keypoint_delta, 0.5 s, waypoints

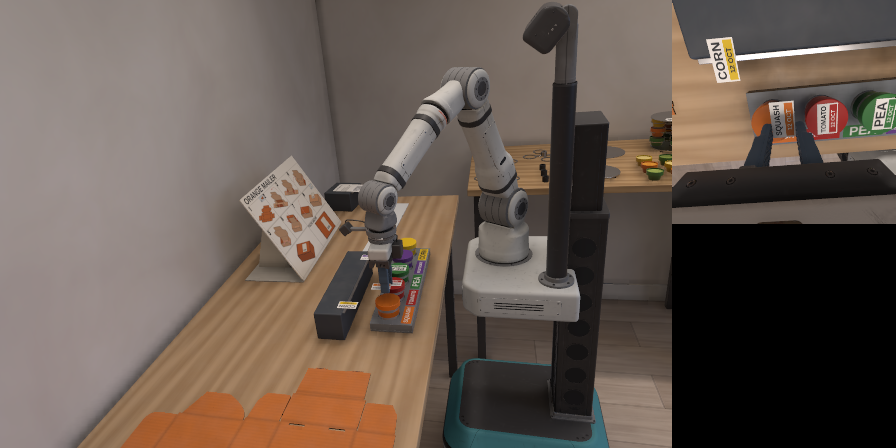R 39 630 1063, -1 100 1, 28 -1 96, 28. Base. Camera 730, -5 39 92, 99 13 0

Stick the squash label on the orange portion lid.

R510515481501499503498499495 B500500500
